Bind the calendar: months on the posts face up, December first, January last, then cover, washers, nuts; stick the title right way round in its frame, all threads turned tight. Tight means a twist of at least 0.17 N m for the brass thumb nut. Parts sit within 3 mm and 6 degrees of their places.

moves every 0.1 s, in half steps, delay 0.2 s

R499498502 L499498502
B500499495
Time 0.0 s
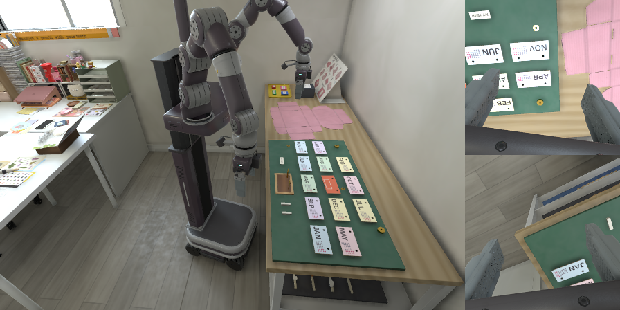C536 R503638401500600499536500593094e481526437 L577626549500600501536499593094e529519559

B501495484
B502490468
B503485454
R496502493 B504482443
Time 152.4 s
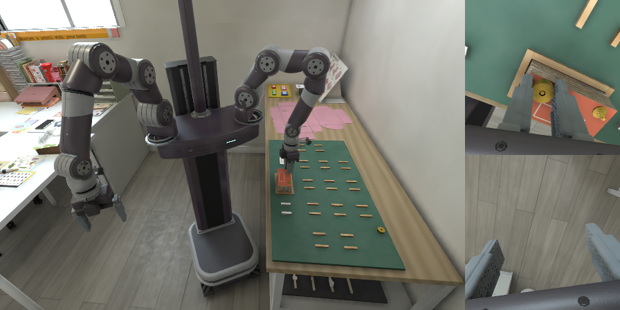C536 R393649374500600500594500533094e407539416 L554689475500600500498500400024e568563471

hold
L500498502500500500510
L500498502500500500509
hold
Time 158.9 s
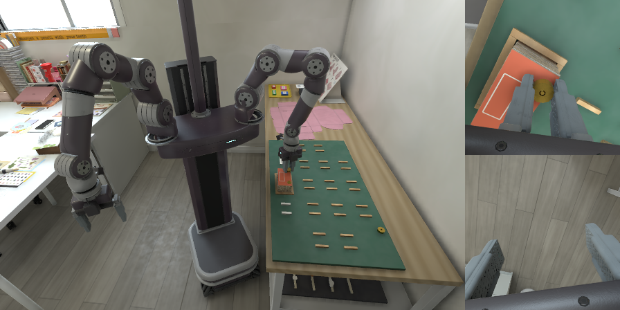C536 R393649374500600500594500533094e407539416 L554689475500600500598500519023e568563471

L500500500500524500500
L500500500500520500500
L500498500500518500500
L500498500500518500500
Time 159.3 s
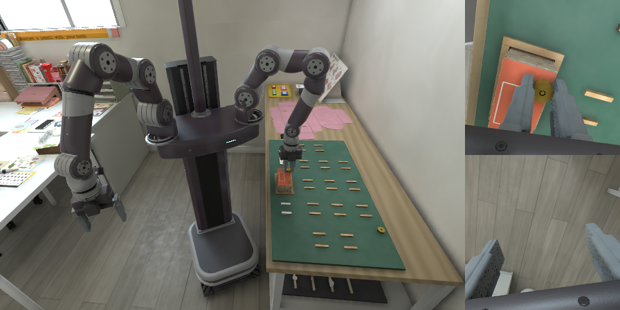C536 R393649374500600500594500533094e407539416 L554689475500600500600500498023e568563471

L500500500500518500500
L500500500500518500500
L500500500500518500500
L500500500500518500500
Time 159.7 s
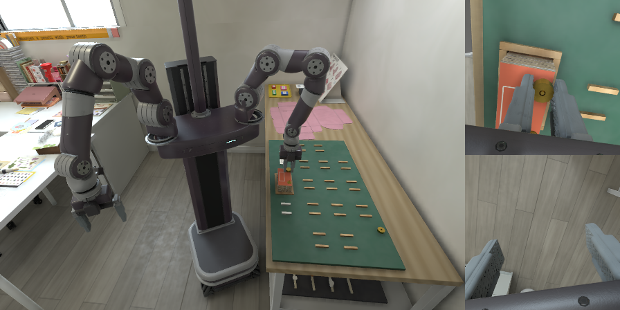C536 R393649374500600500594500533094e407539416 L554689475500600500599500486023e568563471

L500500500500518500500
L500500500500518500500
L500500500500518500500
L500500500500528500500
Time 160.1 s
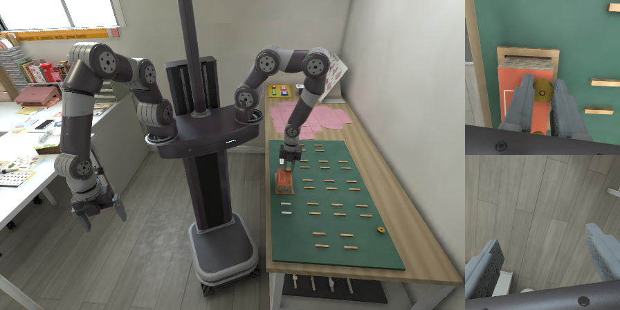C536 R393649374500600500594500533094e407539416 L554689475500600500596500473023e568563471

L500500500500542500500
L500498500500548500500
L500498500500550500500
L498500500500542500500
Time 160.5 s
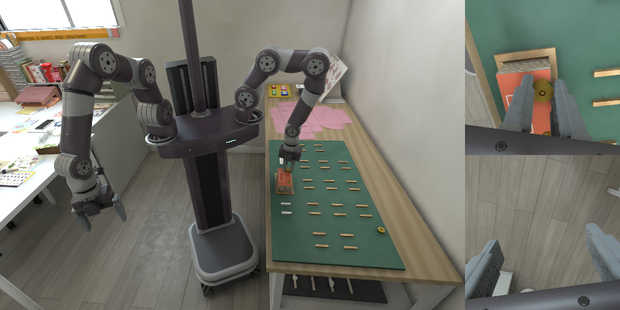C536 R393649374500600500594500533094e407539416 L554689475500600500587500451023e568563471

L498500500500530500500
L498500500500522500500
L500500500500518500500
L500500500500518500500
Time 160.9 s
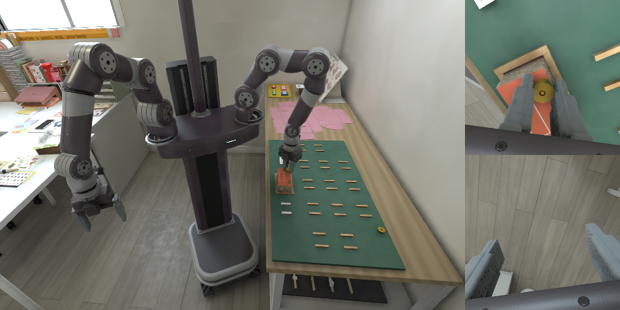C536 R393649374500600500594500533094e407539416 L554689475500600500571500430023e568563471

L500500500500520500500
L498500502500520500500
L498500502500518500500
L500498500502518500500
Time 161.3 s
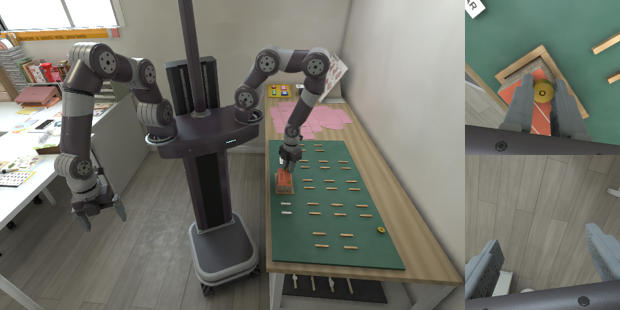C536 R392649374500600500594500533094e407539416 L554689475500600500562500421023e568564471

L500498500502520500500
L500500500500518500500
L500498502500498500500
hold
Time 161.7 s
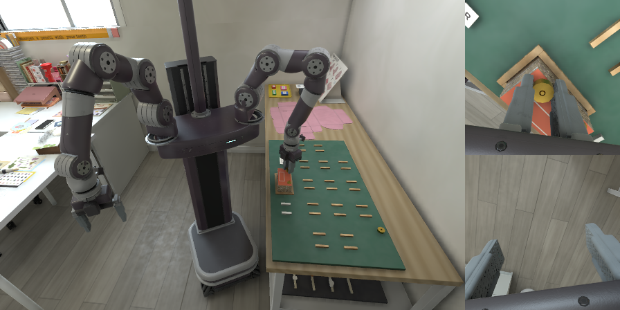C536 R393649374500600500594500533094e407539416 L554689475500600500552500415023e568563471

hold
hold
hold
hold
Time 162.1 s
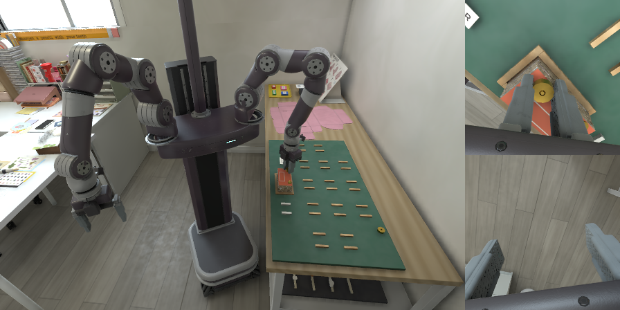C536 R393649374500600500594500533094e407539416 L555689475500600500554500416023e568563471

hold
L498500500500500500514
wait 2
L500498502
hold
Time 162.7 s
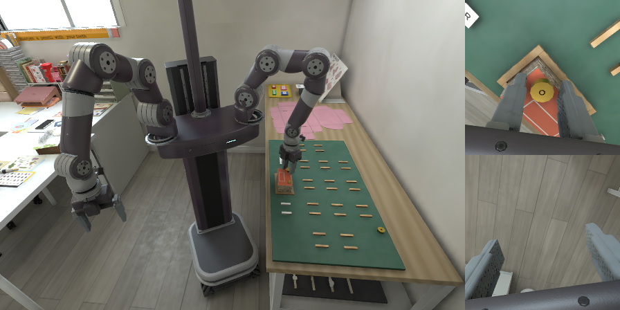C536 R393649374500600500594500533094e407539416 L554689475500600500554500416037e568563470

L498490502
L498478500500500500497
L505472497500494500500
L517472492498486500500
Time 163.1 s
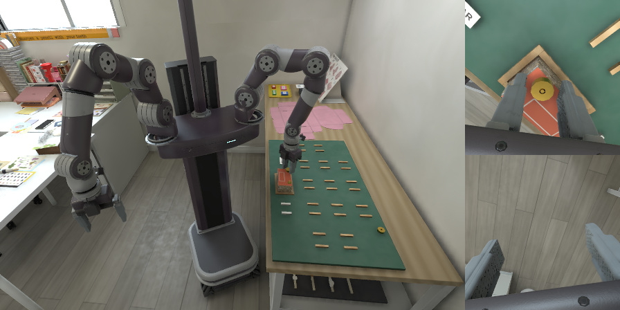C536 R393649374500600500594500533094e407539416 L554687475500600500554500416037e567561471

L546480477498462500500
L576492463500436500500
L592502453500422500500
Re500500502 L597508450500418500500e526514478
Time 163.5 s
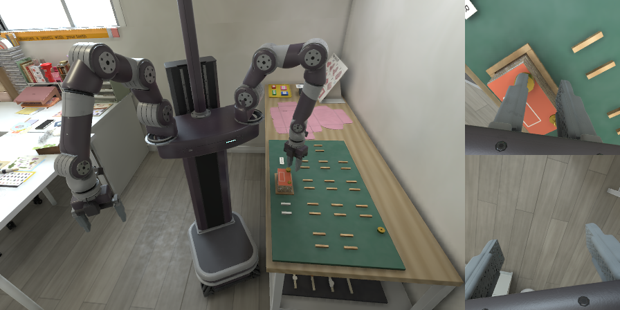C536 R392649374500600500594500533094e407539416 L564683470500600500576500435034e566556470

L599512449498416500500e534522478
L599514449498418498500
L597512450500418498500
L597512450500416500500
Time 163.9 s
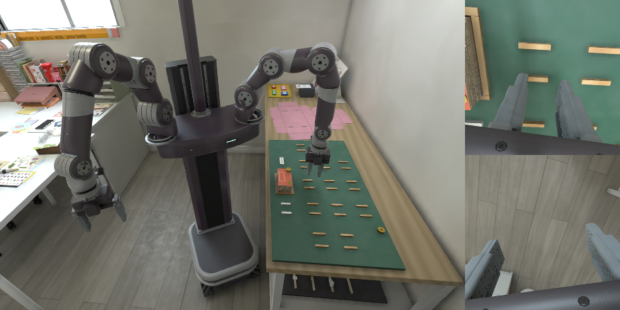C536 R393649374500600500594500533094e407539416 L586686459500600500600500492034e572560465

L597514450498416498500
L595514450498418498500
L597514450500418498500
L596514452500418498500
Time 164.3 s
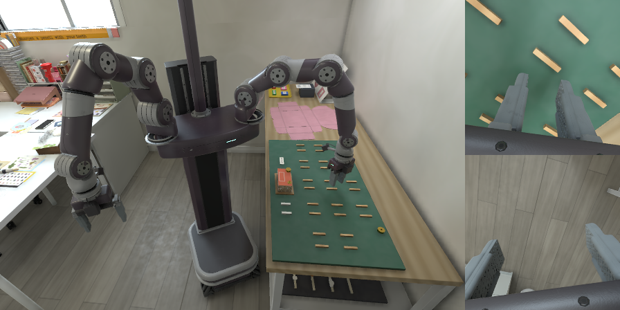C536 R393649374500600500594500533094e407539416 L608689447499600500585501553034e578570461

L585512456498426498500
L574510463498436498500
L554508474500456498500
L535506482500474498500
